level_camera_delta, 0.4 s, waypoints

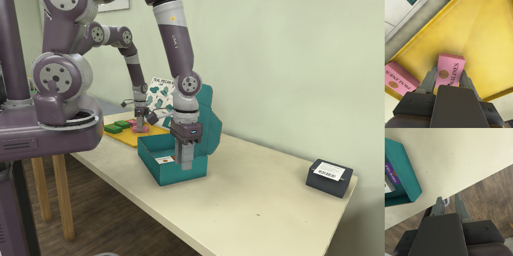R -9 300 591, 0 100 0, 46 0 -89, 30. L -265 424 1233, 0 100 0, 6 0 -100, 54. Base. Camera 451, 2 32 95, 100 -5 0

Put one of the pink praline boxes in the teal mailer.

R500500500 L502450496500499500490 B500500500
